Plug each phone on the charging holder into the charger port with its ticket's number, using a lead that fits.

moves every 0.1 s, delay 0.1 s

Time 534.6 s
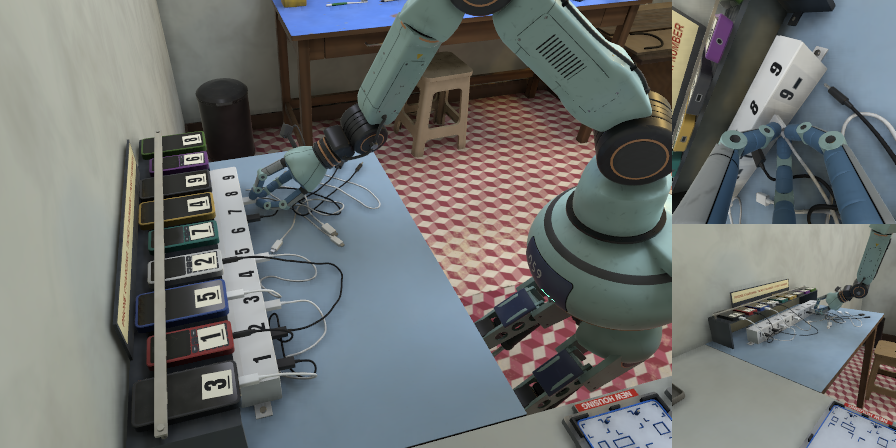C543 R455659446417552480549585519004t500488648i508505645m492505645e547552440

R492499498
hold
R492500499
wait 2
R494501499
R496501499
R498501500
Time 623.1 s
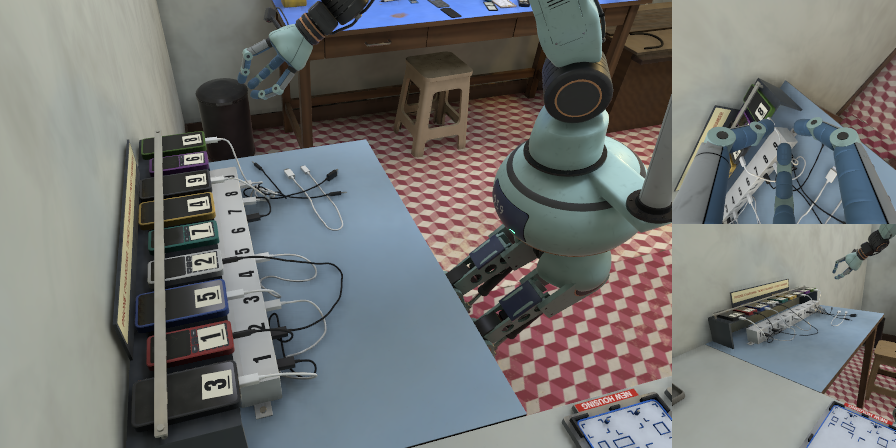C543 R449619492424562482558578525027t500479647i518511647m482511647e564530483

B496464500
B496466500
B496468500
B496470500
B497472500
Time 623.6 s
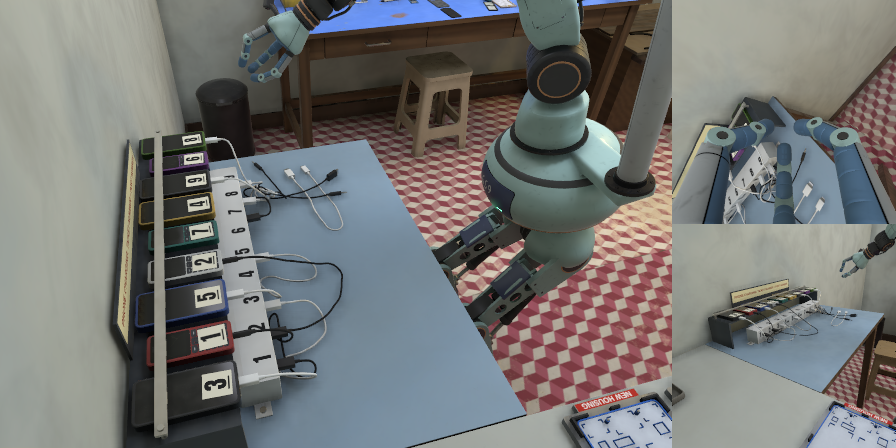C543 R446619511424563482558578525027t500479647i518511647m482511647e562530502

B497476500
B497479500
B497482500
B498485500
B499489500
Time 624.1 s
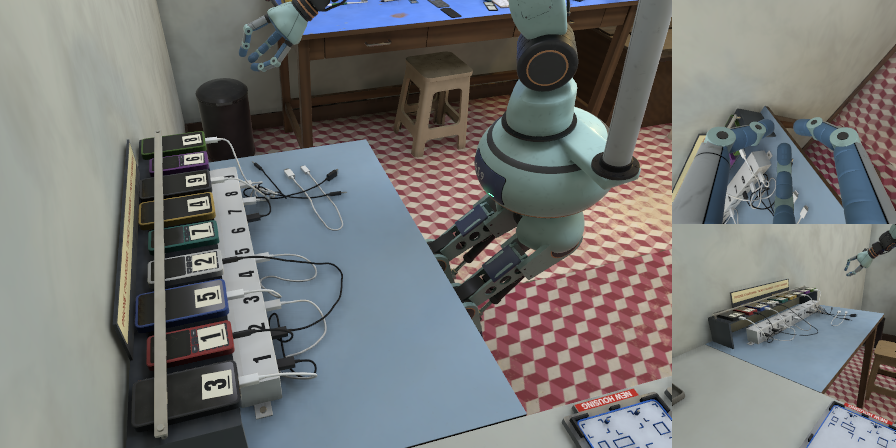C543 R444619523424562482558578525027t500479647i518511647m482511647e560530515

B499493500
B500496500
hold
hold
hold
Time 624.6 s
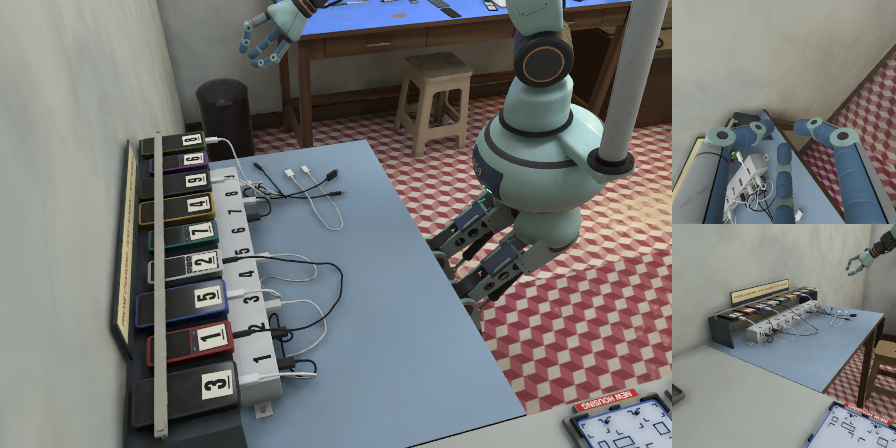C543 R443619527424562482558578525027t500479647i518511647m482511647e559530518

hold
hold
hold
R500500499501499500500t500499500i501500500m499500500
R501498497507492501500t500487500i511506500m488506500
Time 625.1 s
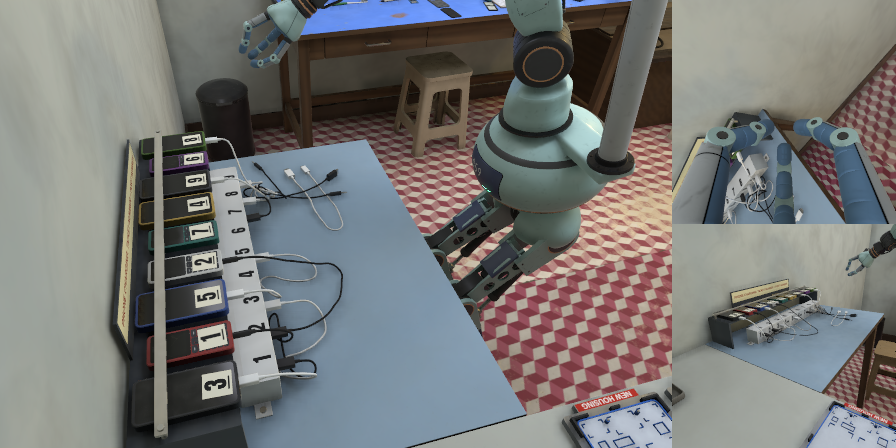C543 R443619527424563482558578525027t500479647i518511647m482511647e559530518

R501496494514484503500t500486500i513507500m487507500
R501495491519478504500
R502496489522475504500t500495500
R503498488524473504500
R503499489524473505500
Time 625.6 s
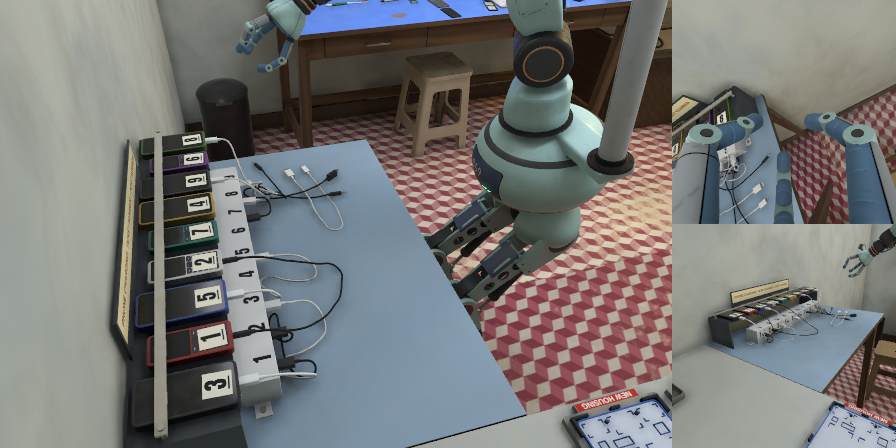C543 R444618522427564476537566565055t500464647i531518647m469518647e560530518

R502500489523472505500
R502500489522472505500
R502502489522472505500
R503503489521472505500
R503503488521471505500
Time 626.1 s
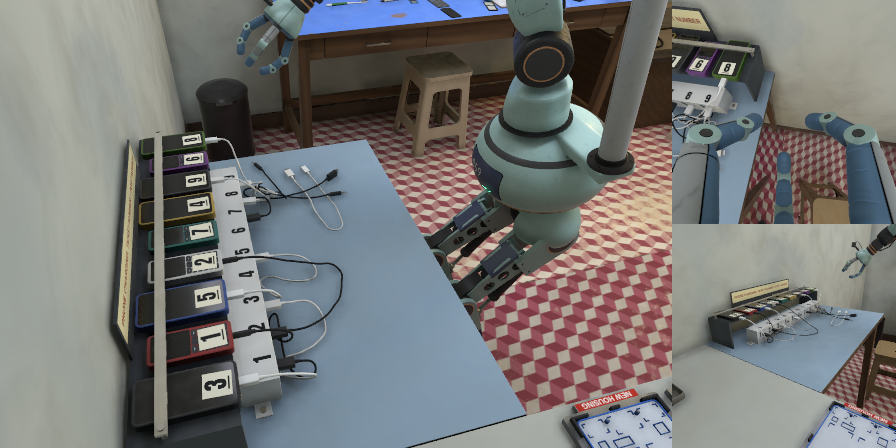C543 R446618516435569469488531594056t500464647i531518647m469518647e559530517

R502503488521471505500
R502504489520471506500
R502504489520471506500
R502505489520470506500
R502505488519469505500
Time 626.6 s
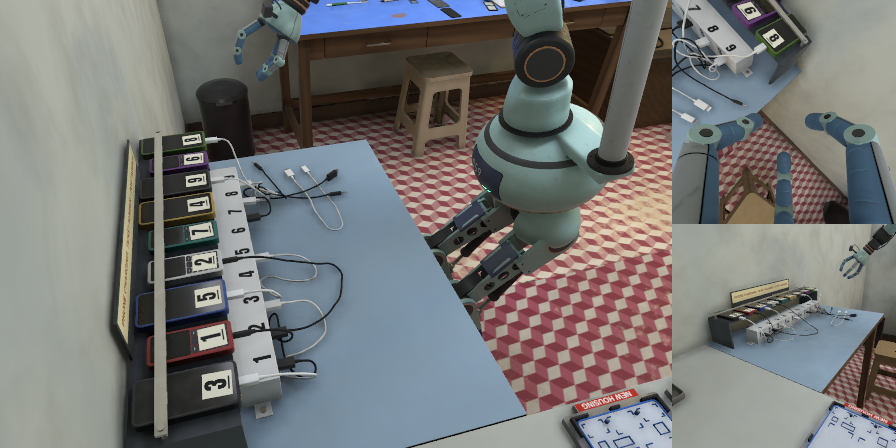C543 R448620510445576464438492578056t500464647i531518647m469518647e557531517

R502506488518469505500
R502506489518470506500
R502507488517470506500
R502508488517469505500
R502508489517468505500
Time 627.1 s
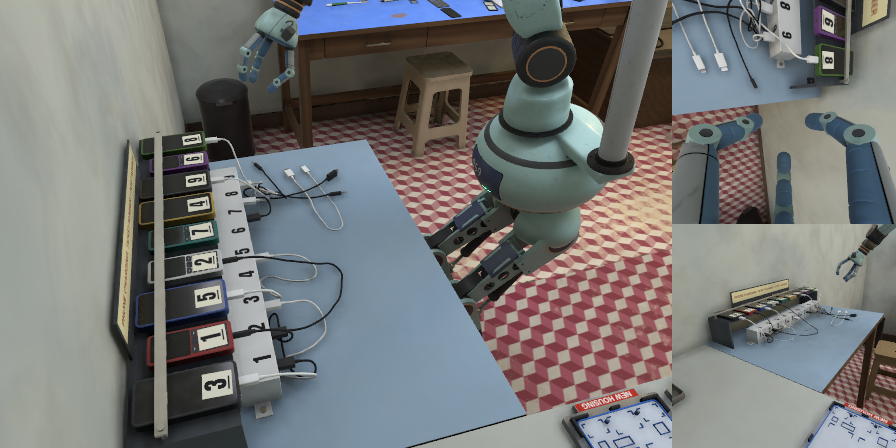C543 R450624504458583463410465524056t500464647i531518647m469518647e554533516

R502508488516468505500
R501509488515468505500
R501510487515467505500
R501511488515467505500
R501511488514468504500
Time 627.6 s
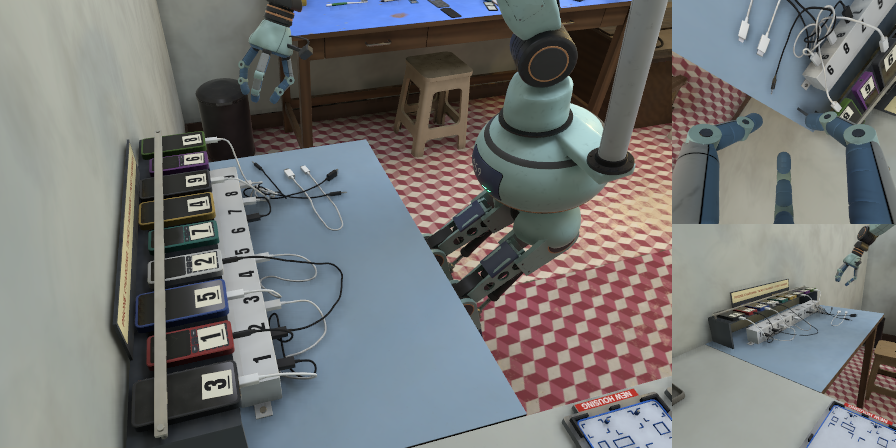C543 R451629497471590467420458458056t500464647i531518647m469518647e549537513

R502513488514467503500
R501513487513466503500
R500514487512466503500
R500515487512466502500
R500517488512467501500
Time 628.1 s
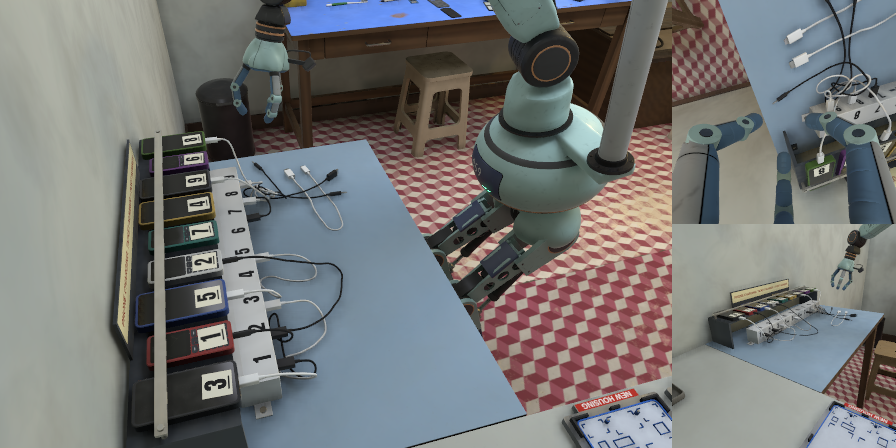C543 R452637491483595475466471411056t500464647i531518647m469518647e543542510

R500518487512466501500
R499520487511466501500
R499522487511466500500
R498526486511465499500
R497529486510466498500
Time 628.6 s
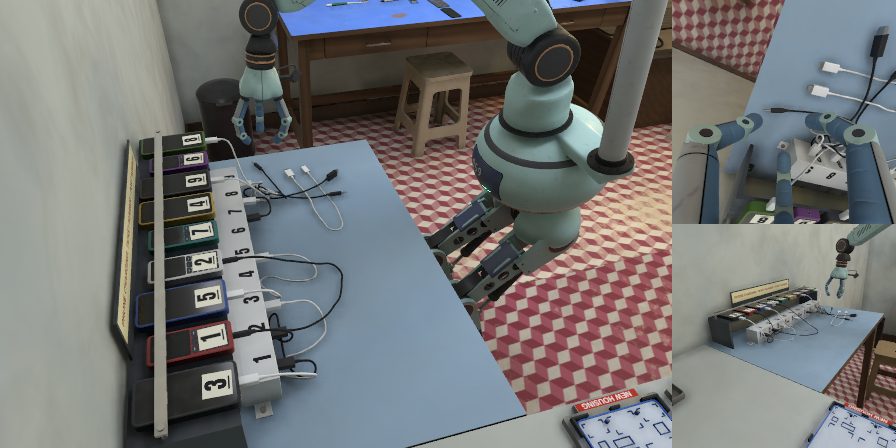C543 R452648485494599489528492404056t500464647i531518647m469518647e536550504

R496530487509470497500
R496528490507475498500
R497517494504486499500
R499506498
R500500500500500500500
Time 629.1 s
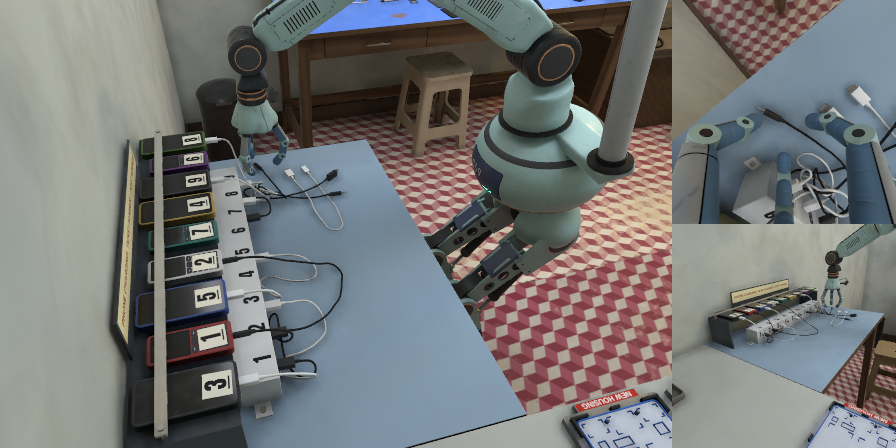C543 R450660480500600501565501424056t500464647i531518647m469518647e528561497

hold
R500500500t500502500i493496500m507496500
Ri495498502m505498502
Ri495498502m505498502
Ri495497501m505497501
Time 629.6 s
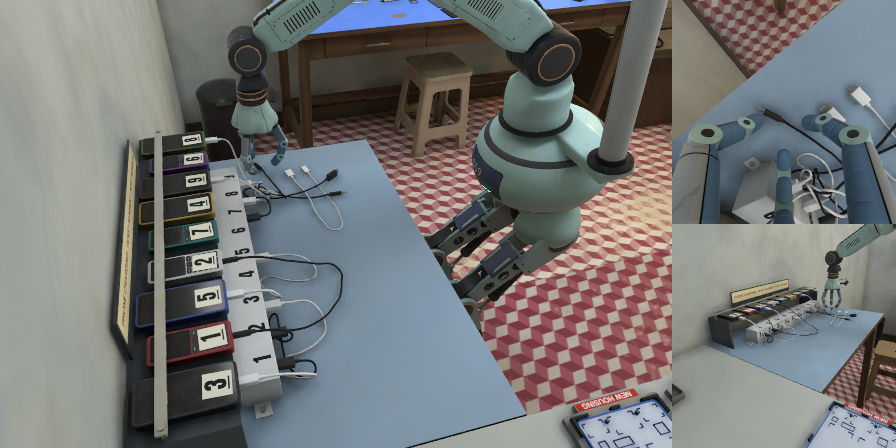C543 R451660480500600501565501424049t500465647i527516648m473516648e528561497

Ri495497501m506496500
Ri494496500m506496500
Ri494496499m507496499
Ri493496499m507496499
Ri493496498m508496498
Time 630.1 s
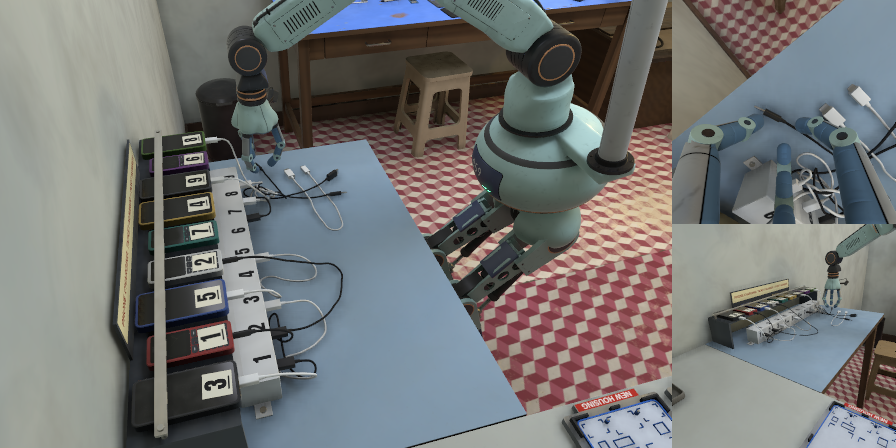C543 R451660480500600501565501424036t500466647i519511648m481511648e528561497

Ri493496499
Rm504498499
hold
hold
R500504504
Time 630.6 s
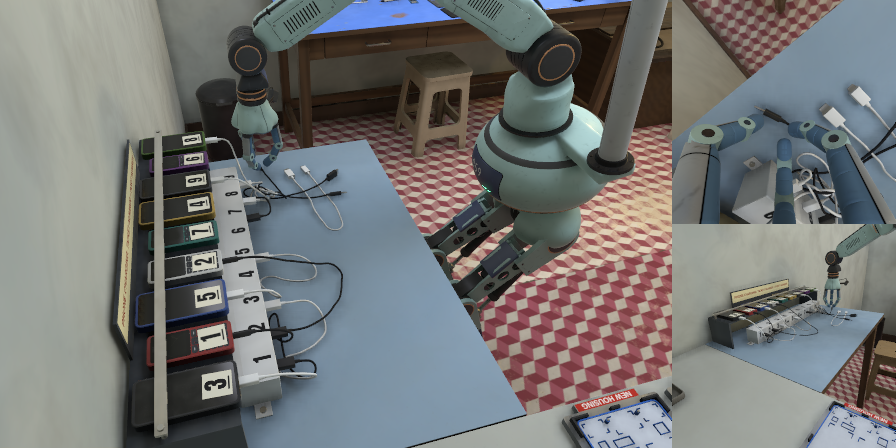C543 R451660480500600501565501424025t500466647i512507647m488507647e528561497

R500508507
R500509506
R500507502
R499506500
R499505500
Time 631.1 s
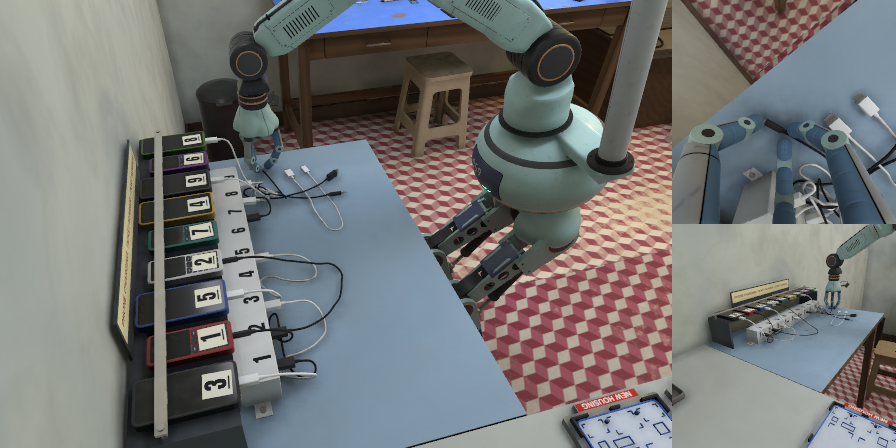C543 R451664482500600501565501424025t500466647i512507647m489507647e527562498

Rt500501500
R501503500500500500500
hold
Rt500502499
Ri497498499m503498500
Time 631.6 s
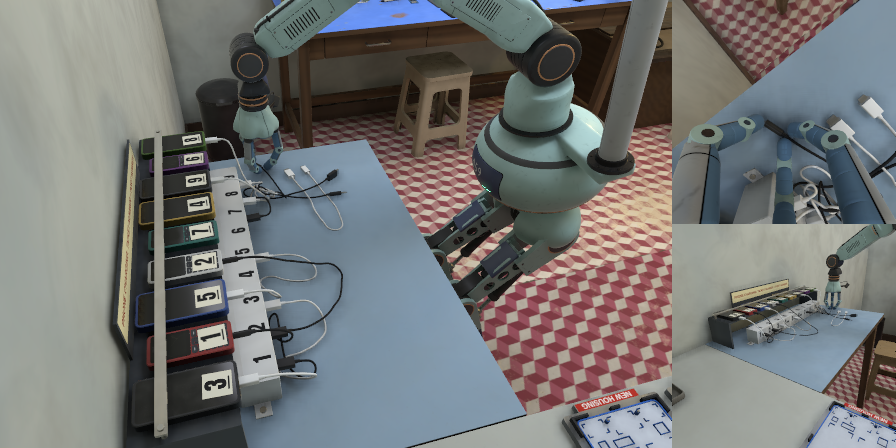C543 R450664482499600501565502424025t500466647i512507647m489507647e527562497

Ri494496499m506496499
Rt500502500i494497498
Rt500502501i495497498m505496498
R500502500i492496496m508495496
Rt500502501i491496496m509495495
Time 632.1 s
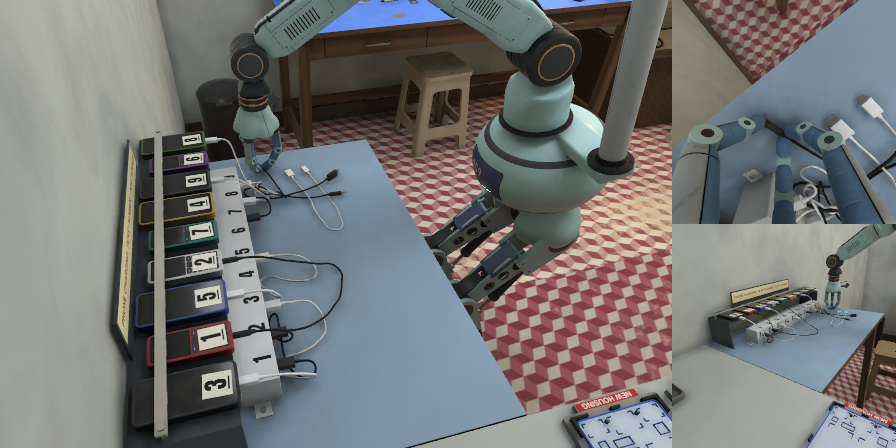C543 R450664482499600501565502424020t500467646i509504647m491505647e527562497

Rt500502501i490497495m510495494
Ri489497495m511496494
Rt500502500i488498494
Rt500502499m511497494
hold
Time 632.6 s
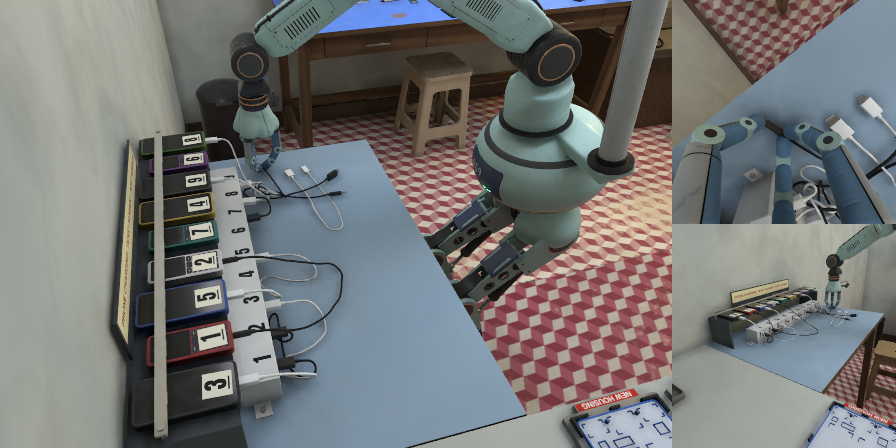C543 R450664482499600501565502424018t500467647i508504647m492504647e527562497

hold
hold
R501500499501500501500
R501497498504500503500
R502495498509500506500t500499500i496499498m505498498
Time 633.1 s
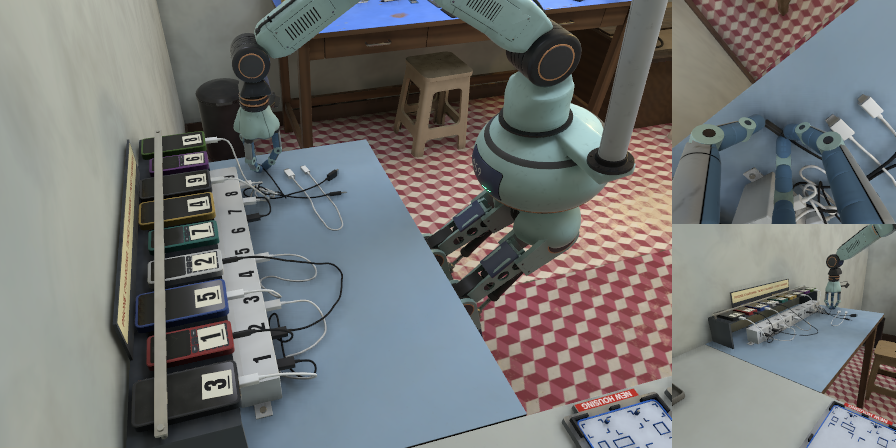C543 R450664482497600503565504424018t500467647i508504646m492504647e527562497

R503494497512500510500t500498500i494498497m507498497
R504495496514500511500t500497500i492498496m510498496
R503496496515500512500t500499500i489498495m511498495
R502497497515500512500i487499494m512499494
R503498497514500512500t500501500i486500494m513500494
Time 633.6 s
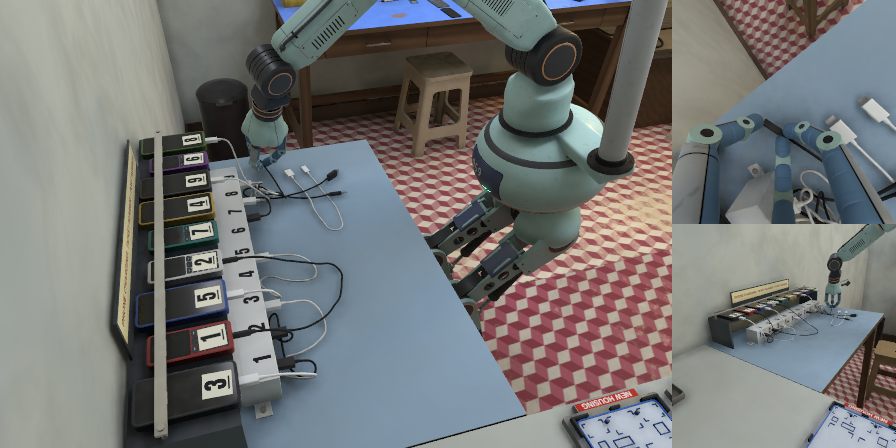C543 R451661481478594526561534428019t500465647i508503646m492503647e533556491

R503499497514500511500
R502499497515500511500
R501500498513500511500
R501500499511500509500
R501500499506500505500
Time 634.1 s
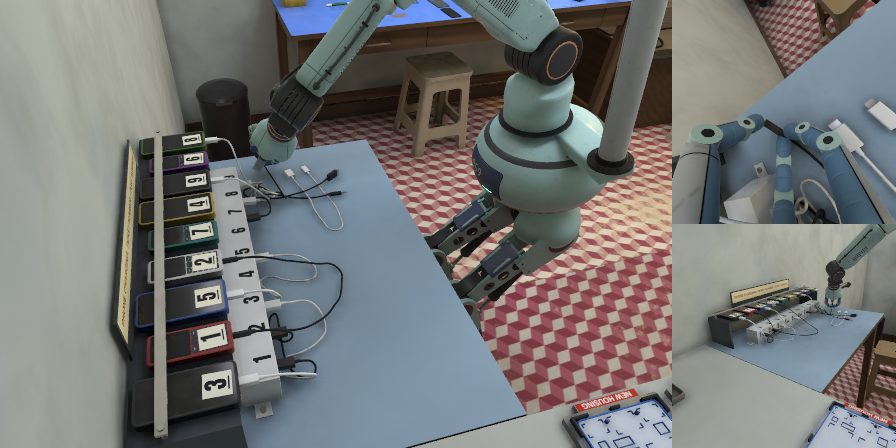C543 R452660480460579547551562440019t500466647i508504647m492504647e536556483

hold
hold
R500500500501500500500
hold
R500500500
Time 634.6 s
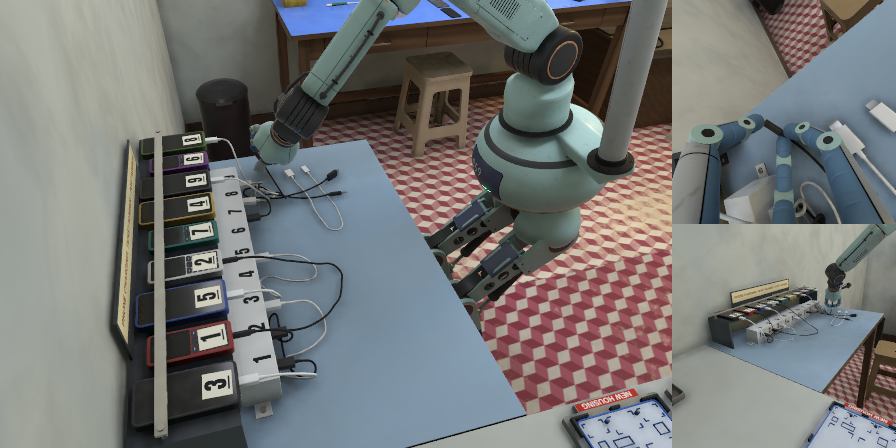C543 R452660480458575550549566443019t500466647i508504647m492504647e536557482

Rt500509500i496499498m503498498
Rt500505503i494498497m505497497
Rt500505502i492498495m508497495
Rt500508500i489498494m511497494
Rt500511499i487499494m512498494
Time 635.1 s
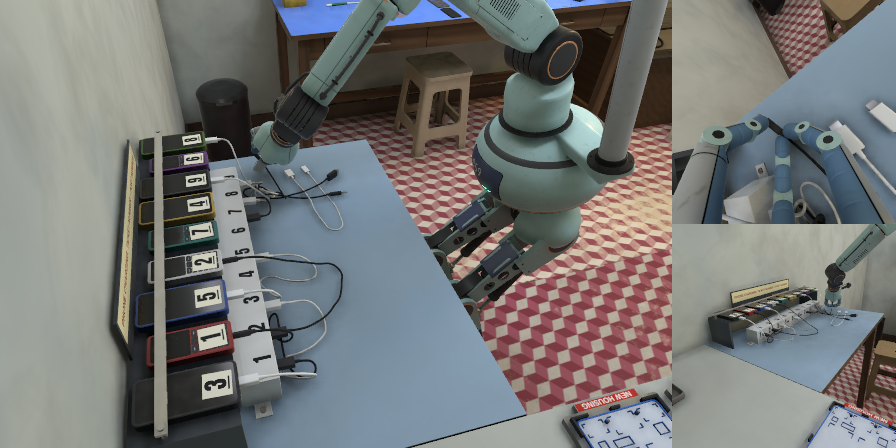C543 R452660480458575550549566443014t500472649i508503646m492503646e536557481

Rt500511498i487500494m512500494
Rt500510499i487502495m513501495
hold
hold
hold
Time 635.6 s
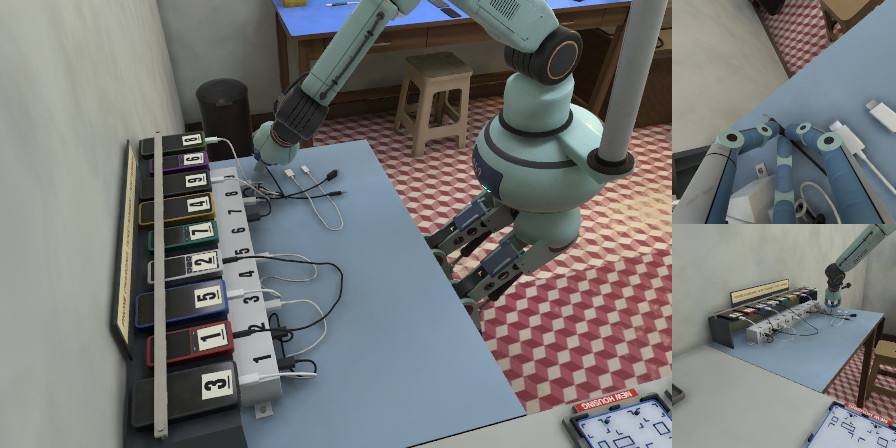C543 R452660480458575550549566443007t500486648i508506647m492506647e536557481

hold
R507485500501493502500
R514471499503487504500
R518468497504485505500
R517474495504485505500
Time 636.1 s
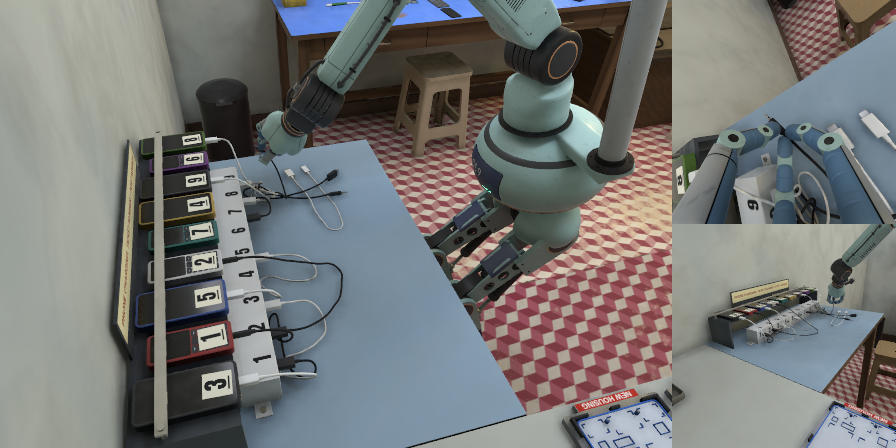C543 R455652480449572547553569451006t500486648i508506647m492506647e541550483

R516480492504484504500
R516484491504484504500
R516487489503484505500
R516490488502484505500
R515492487502484504500
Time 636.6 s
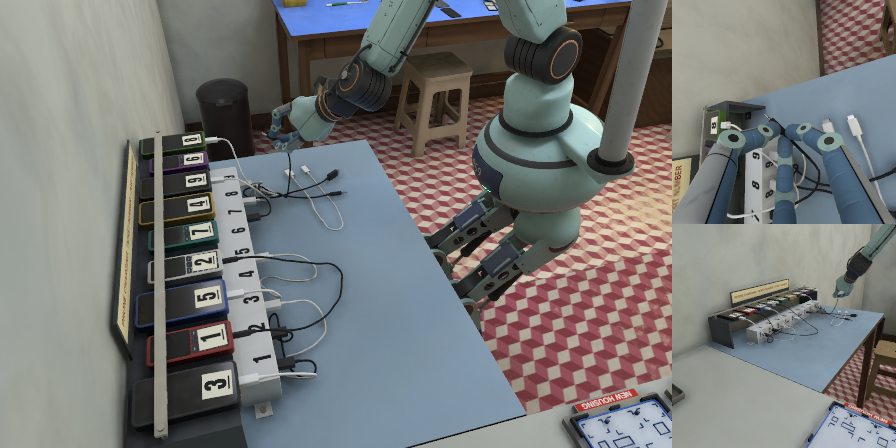C543 R464642474430563533557577473006t500486648i508506647m492506647e554538488

R514493486502484504500
R513493486501484504500
R512493486501485504500
R511494484500484504500
R510495482500483505500
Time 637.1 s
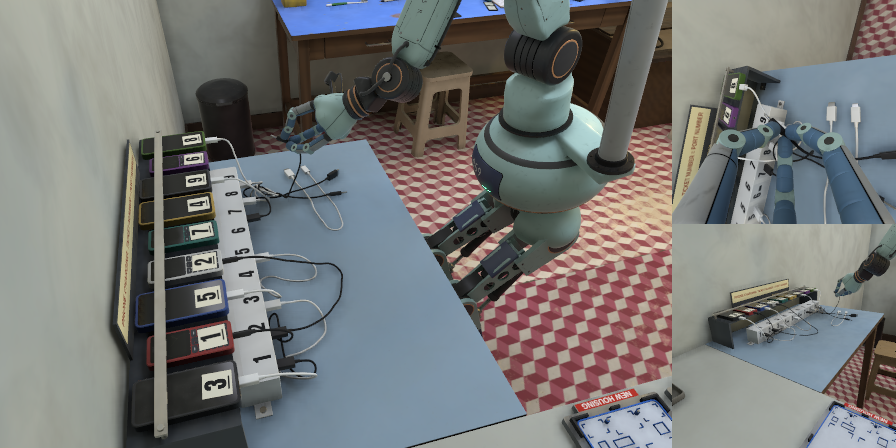C543 R471638466418557512556582492006t500486648i508506647m492506647e561533491

R509495481500483505500
R508495479500483505500
R508496476499483504500
R508498474499483504500
R507498472499483504500
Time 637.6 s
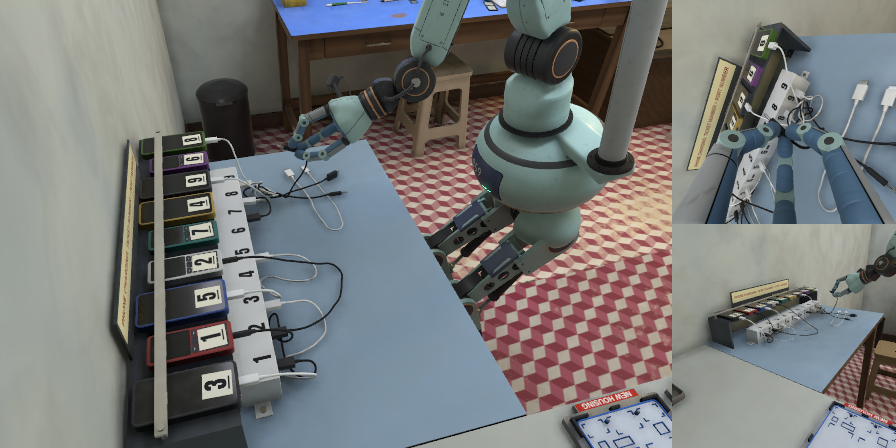C543 R476635454414549485549587508006t500486648i508506647m492506647e564531493

R506499471499484504500
R505499469499485503500
R504499466499486502500
R504499464499488501500
R503500473500493501500
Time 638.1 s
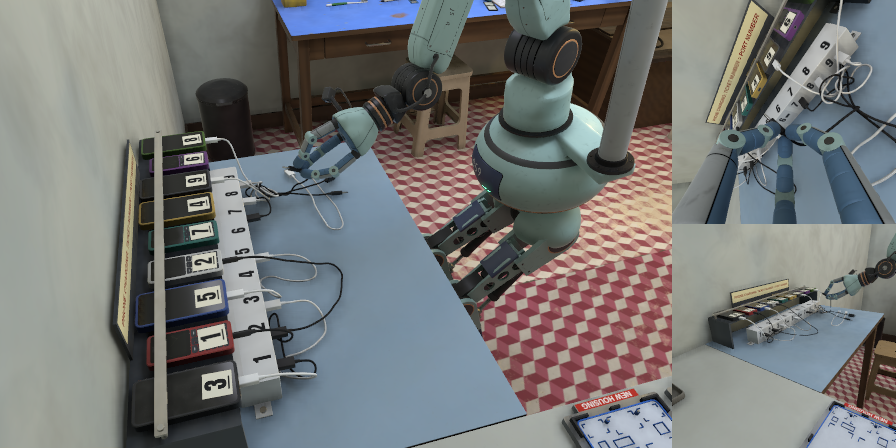C543 R479634436419544461540590519007t500486648i508506647m492506647e563532491

R501500487
R501500498500499500500
hold
hold
hold
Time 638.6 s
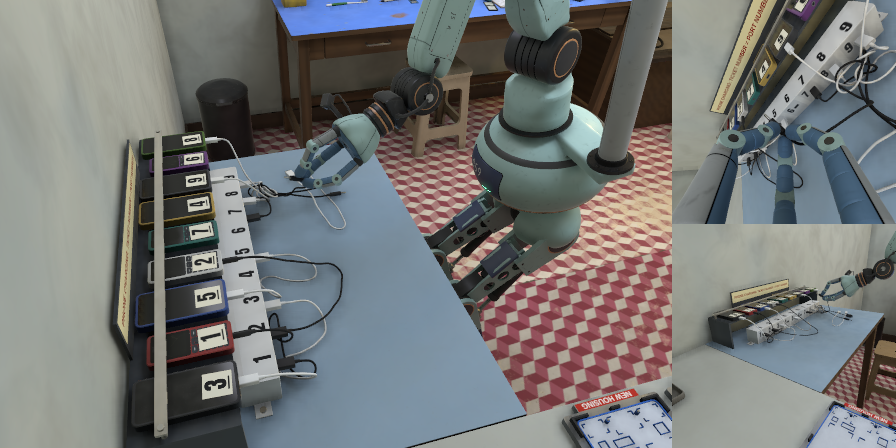C543 R480634431421544457538590521007t500486648i508506647m492506647e562533489

Rt500500499i497497498m503497498
Rt500500498i493493495m507493495
Rt500500497
Ri492496496m507496496
Rt500502498i493498496
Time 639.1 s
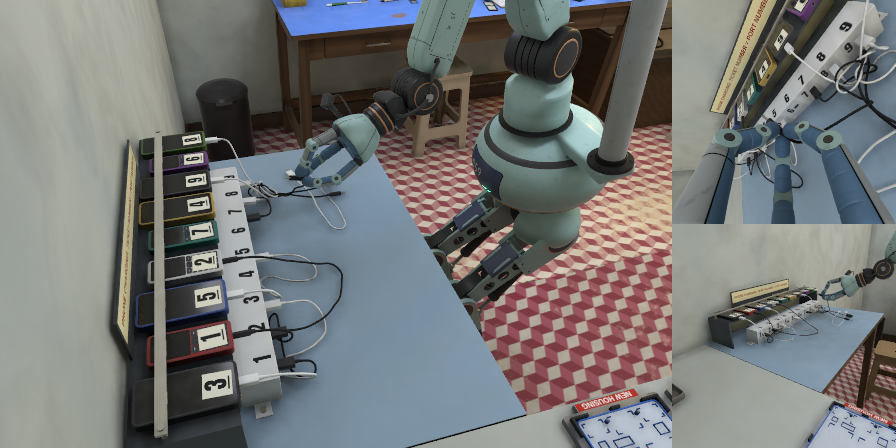C543 R480635431421544457538590521006t500485646i509502646m492503646e562533489

Rt500503500
Rt500505502i493497496m507497496
hold
hold
hold
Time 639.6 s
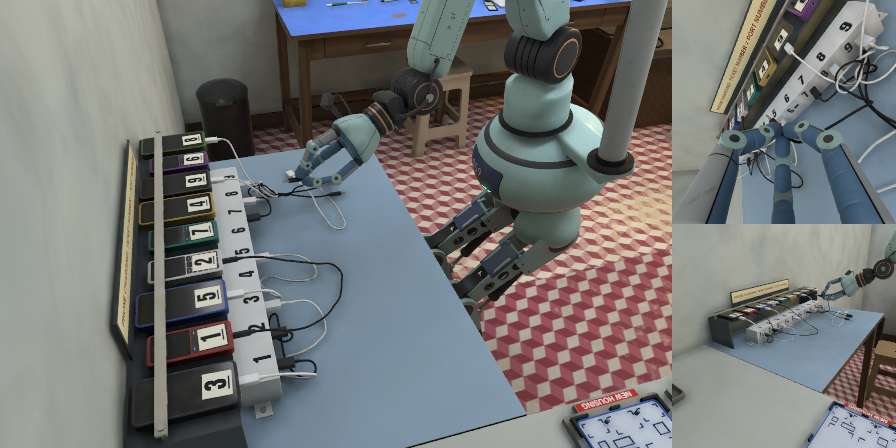C543 R480635431421544457538590521004t500488648i509502646m492503646e562533489

hold
R498500492501502498500
R496501484502504495500
R495502480502504494500
R495502482502504494500
